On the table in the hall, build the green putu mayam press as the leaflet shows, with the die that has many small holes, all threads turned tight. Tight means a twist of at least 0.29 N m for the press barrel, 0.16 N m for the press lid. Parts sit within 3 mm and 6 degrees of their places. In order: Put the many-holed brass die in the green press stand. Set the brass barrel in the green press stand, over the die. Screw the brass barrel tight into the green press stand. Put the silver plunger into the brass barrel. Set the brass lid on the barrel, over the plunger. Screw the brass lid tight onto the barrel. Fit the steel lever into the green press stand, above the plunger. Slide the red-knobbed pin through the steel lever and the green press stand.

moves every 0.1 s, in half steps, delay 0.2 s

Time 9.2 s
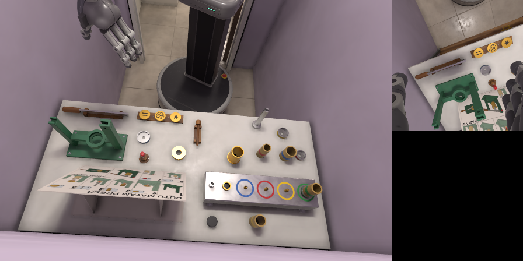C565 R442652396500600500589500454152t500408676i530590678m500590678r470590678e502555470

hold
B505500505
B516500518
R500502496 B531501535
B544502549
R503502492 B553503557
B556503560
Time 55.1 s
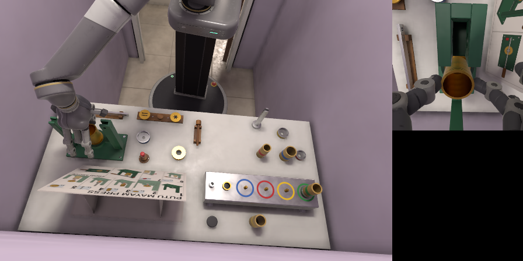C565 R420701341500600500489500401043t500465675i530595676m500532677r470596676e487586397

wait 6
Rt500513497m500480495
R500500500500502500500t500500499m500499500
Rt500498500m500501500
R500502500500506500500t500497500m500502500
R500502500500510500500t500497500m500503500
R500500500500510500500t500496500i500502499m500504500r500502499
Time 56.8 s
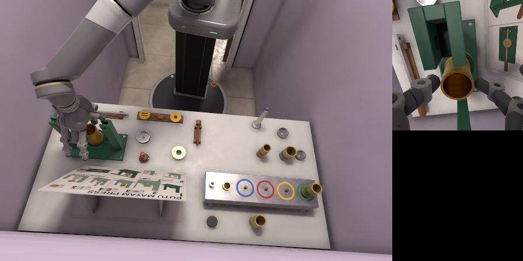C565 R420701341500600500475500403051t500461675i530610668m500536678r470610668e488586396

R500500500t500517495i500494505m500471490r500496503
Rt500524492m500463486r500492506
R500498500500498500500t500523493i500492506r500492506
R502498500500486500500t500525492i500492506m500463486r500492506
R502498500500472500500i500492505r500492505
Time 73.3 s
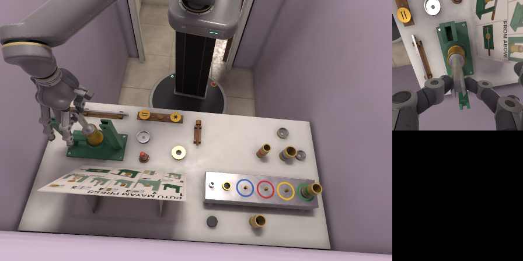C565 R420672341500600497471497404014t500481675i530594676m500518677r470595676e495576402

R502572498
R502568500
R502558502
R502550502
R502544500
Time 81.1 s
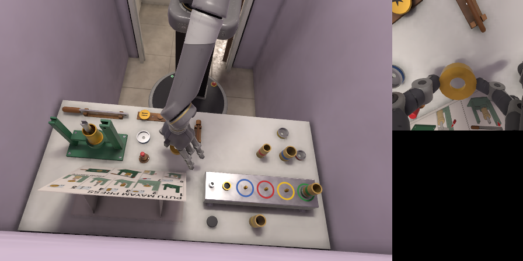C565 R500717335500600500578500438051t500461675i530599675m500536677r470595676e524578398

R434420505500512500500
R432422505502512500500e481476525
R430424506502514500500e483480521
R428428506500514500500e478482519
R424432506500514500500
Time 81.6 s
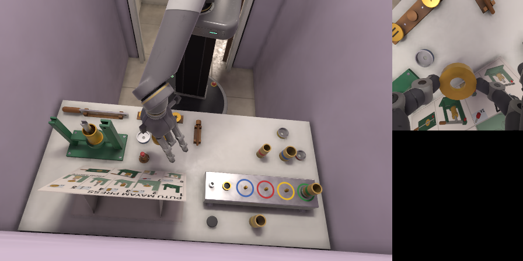C565 R483695336500600500571500429051t500462675i530599675m500536677r470595676e518568407

R422436505500514500500
R418440505500514500500
R414444508502516500500
R410450508502516500500
R406460507500516502500
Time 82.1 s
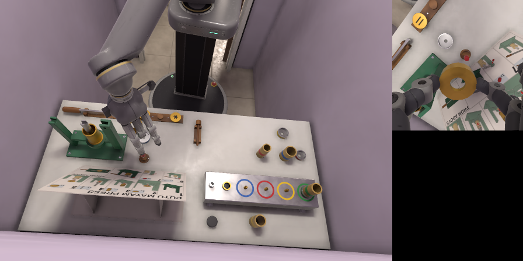C565 R461677338500600500560499420051t500462675i530599675m500536677r470595676e511564412

R404470507500516502500
R402480507500516500500e459524481
R400494508500516500500
R408516509500514500500
R422536507498512500500
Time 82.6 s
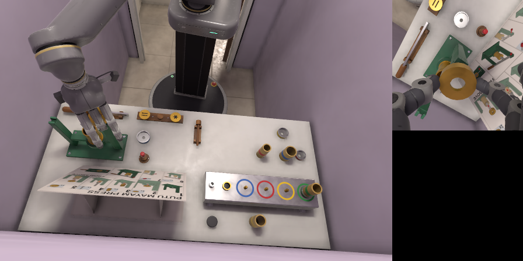C565 R435668340500600500547500412051t500462675i530599675m500536677r470595676e500568409

R450544505498508502500
R478542503500504502500
R496524501
R500508500
hold
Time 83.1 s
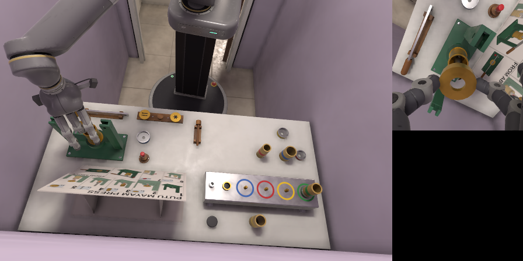C565 R420678341500600501540501408051t500462675i530599675m500536677r470595676e489577404

hold
hold
hold
R502510500
R502524500
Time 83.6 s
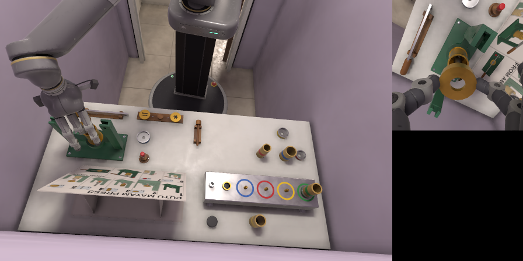C565 R420679341500600500540500408051t500462675i530599675m500536677r470595676e489577404

R502532500
R500532500
R502536502
R502542502
R502544500e500518486
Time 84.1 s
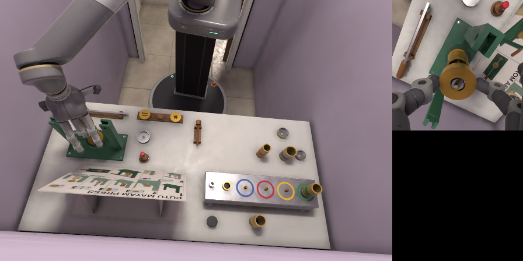C565 R420686341500600501540501408051t500462675i530599675m500536677r470595676e489579402

R500542502
R502534500
R502524502498502500500
R500512500498514500500
R502504500500530500500
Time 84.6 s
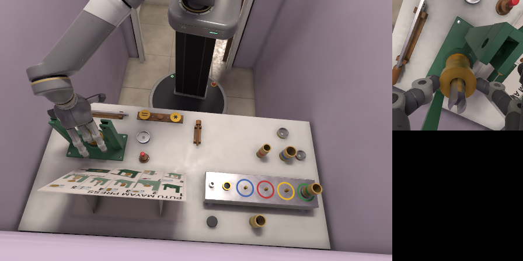C565 R421697341500600500540500408051t500462675i530599675m500536677r470595676e488583399

R502504500500558500500
R502504500500584500500
R502504500500600500500e531524474
R502504500500608500500
R502504500500606500500
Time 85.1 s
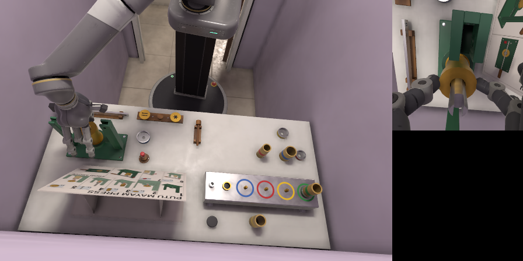C565 R421697341499600500490500401051t500462675i530599675m500537677r470595676e491585396

R502502500500596498500
R502502500500570498500
R502502500500542500500
R502502500500520500500
Re505508493
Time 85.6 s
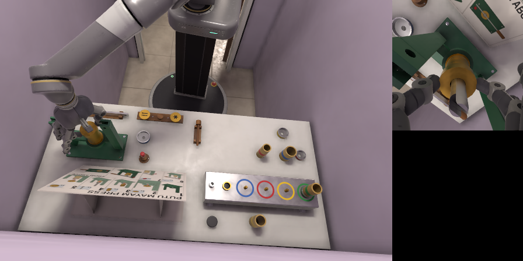C565 R421698341500600500420500440051t500462675i530599675m500537677r470595676e497591391

hold
hold
R502504500502502500500t500521494m500468490r500499501
Rt500507499m500488498r500500501
R502504500500502500500t500499500m500501500r500500499
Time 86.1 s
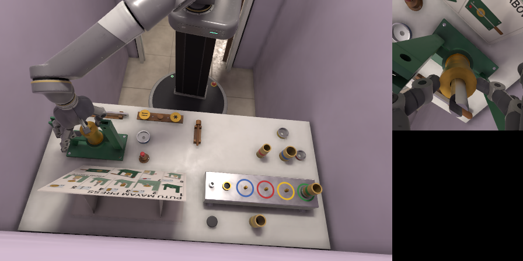C565 R421698341500600500417500445051t500462675i530599675m500537677r470595676e499592390

Rt500498500m500502500r500500499
R500502500500486500500t500497500m500502500
R500502500500466500500t500496500m500503500r500501500
R500498500500438498500t500496500i500502499r500502499
R500498500500414500500
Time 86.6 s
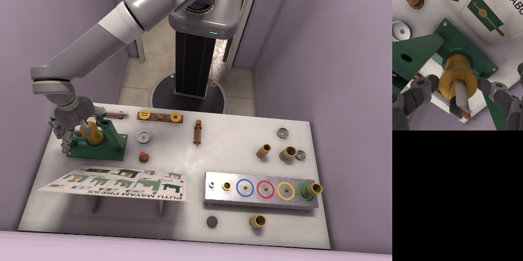C565 R421698341500600500423500436058t500459675i530599675m500540677r470595675e498591390

R498498500500402500500i500503498r500503499
R500498500500396500500i500513492r500515492e472480520
R498498500500398500500t500499501i500514491r500517491
R500500500500406500500t500503501i500521484m500496501r500524484
R500498500500432500500t500504501
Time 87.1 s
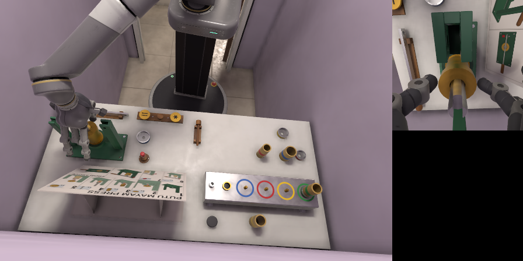C565 R421698341500600500495500400063t500456675i530607670m500542677r470604671e492586395

R500500500500462500500t500505500m500496500
R500500500500494500500i500503497m500496499
R500500500500524500500t500508498i500496503m500487497r500497503
R500500500500558500500t500515496i500493506m500477494r500493506e520512485
R502500500500586500500t500518495i500492506m500472492
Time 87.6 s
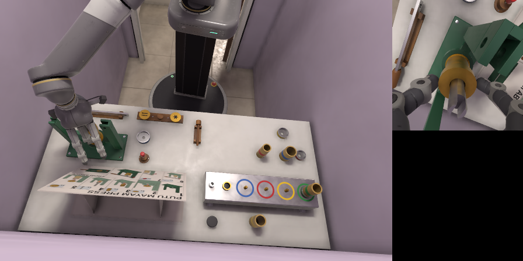C565 R421698341500600500534500406056t500459676i530624657m500538678r470624657e487584399

R500500500500600500500t500516496i500492506m500475493r500492506
R500498500500606500500t500516497i500492506m500477494r500492506
R500498500500604500500t500514497i500492505m500479495r500492506e531524476
R502498500500594500500t500510498i500495503m500485497r500495503
R502498500500568500500t500503499i500501499m500495499r500502499
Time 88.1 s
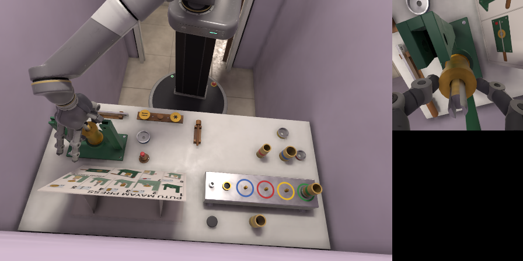C565 R421698341500600500450500413053t500461675i530613666m500537677r470613666e494588394

R500498500500538500500t500499500i500506496m500501500r500505496
R500500500500504500500t500498500m500502500
R500500500500476500500t500497500m500503500r500502498
R500500502500442500500t500497500m500503500r500501499
R498500502500414500500t500497500r500501499e480482517
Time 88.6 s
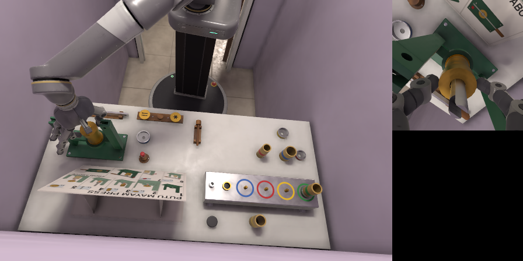C565 R421698341500600500421500439057t500459675i530614665m500539678r470611668e498592390

R500498500500400500500i500502499
R500500500502396500500i500506496m500501500r500514489
R500498500500398500500i500507495m500501500
R500500500500406500500t500504500i500508494m500496500r500516487
R500498500500432500500
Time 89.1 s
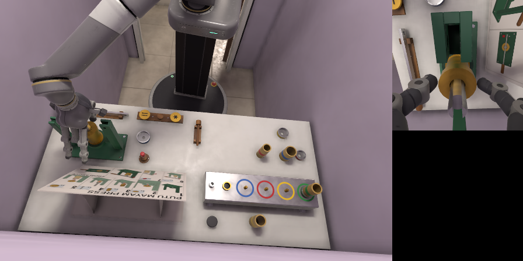C565 R421698341500600500495500400062t500456675i530618662m500542678r470613667e492587395

R500500500500462500500m500495500
R500500500500494500500t500502500i500499500r500503497e504502497
R500500500500524500500t500508499i500497503m500487498r500500499
R502500500500558500500t500515497i500493506m500476494r500496503
R500500500500586500500t500518496i500492506m500472492r500493505
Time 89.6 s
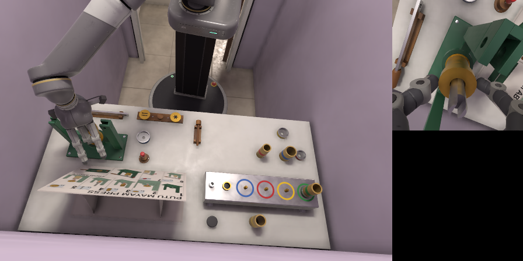C565 R421698341500600500530500405056t500459675i530623658m500538678r470621661e488584398

R500500502500600500500t500519496i500491507r500494505
R500500502500606500500t500517497i500492506m500476494r500496503e531522476
R500500500500604500500t500514497m500479494r500498501
R500498500500594500500t500510498m500484496
R500500500500568500500t500503499i500502498m500495499r500501500
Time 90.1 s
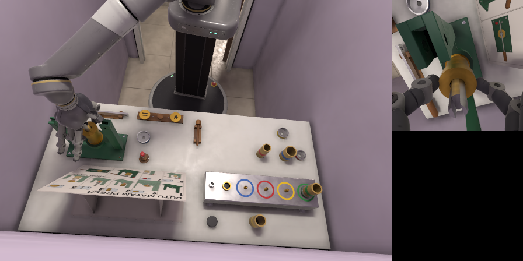C565 R421698341500600500450500413053t500461675i530609670m500537678r470610669e494588394

R500498500500538500500t500499500i500503498m500501500r500501500
R500498500500506500500t500498500m500502500r500501500
R500500502500476500500t500497500m500503500e498498502
R500500502500442500500t500496500m500503500
R500500500500414500500r500501499
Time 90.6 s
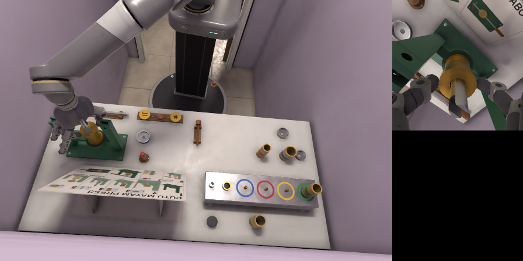C565 R421698341500600500421500439058t500458676i530609669m500540678r470610669e498591391

R500498500500400500500t500498500i500504497m500502500r500505496
R500500500500394500500i500508494r500511492
R500500500500398500500i500507495r500510492e474482520
R500500500500408500500t500504500i500512490m500496500r500515487
R500500500500432500500t500505500m500495500
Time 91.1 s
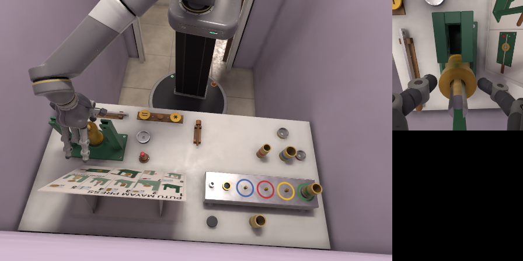C565 R421698341500600500495500400063t500455675i530615666m500542678r470612668e492586396

R500498500500458500500
R500498500500480500500t500502500m500497500
Rt500508499i500498501m500487498r500504497
Rt500515497i500494505m500477494r500499500
Rt500518496i500493506m500473492r500495504
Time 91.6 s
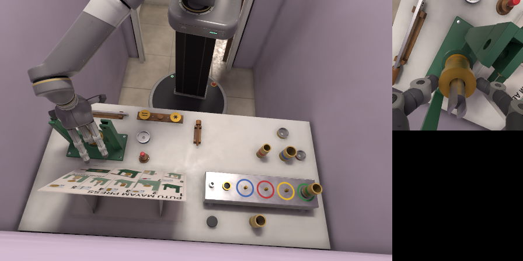C565 R421698341500600500541500409056t500459676i530624657m500538678r470619662e487584399

R500500500500504500500t500514497i500492506m500480494r500492506
R500500500500514500500i500492506m500482496r500492506
R500500500500530500500t500511498i500492506m500485497r500492505
R500500500500558500500t500509498i500492505m500487497r500492505
R500500500500584500500t500508499i500492505m500488498r500492505e527516478
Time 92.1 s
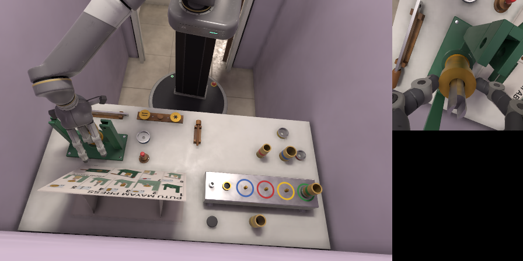C565 R421698341500600500529500404053t500460676i530613667m500537678r470610668e488584398

R500500500500600500500i500492505m500489498r500492505
R500500500500606500500i500492505
R500500502500602500500t500508499m500489498
R500500502500592500500t500505499i500497501m500492498r500499500e527524478
R500500500500568500500t500502500i500502499m500497500r500501499
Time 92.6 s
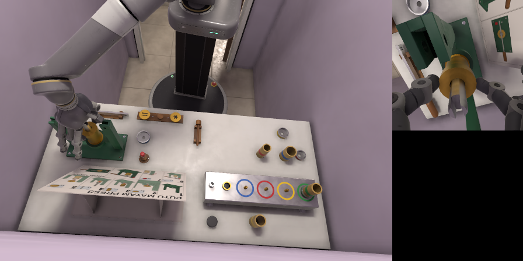C565 R421698341500600500450500413053t500460676i530602674m500537678r470601674e494588393

R500498500500540500500t500499500i500505497m500501500r500502499
R500500502500506500500t500497500i500504498m500502500
R500500500500476500500t500496500m500503500
R500500500500442500500t500495500m500503500
R500500500500414500500t500497500i500502499m500503500r500501499
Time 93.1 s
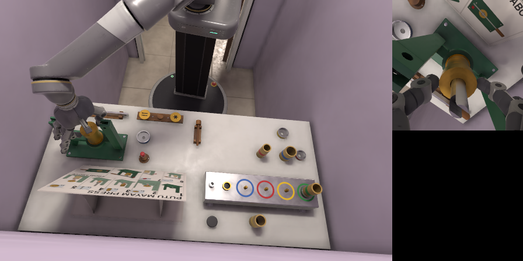C565 R421698341500600500421500439058t500459676i530604672m500540678r470602673e498592390

R500498500500400500500i500511493r500512492
R500498500500396500500i500513491r500514491e474482520
R500500500500398500500i500512492r500515489
R500500500500406500500t500504500i500512490m500495500r500514489
R500498500500432500500t500505500
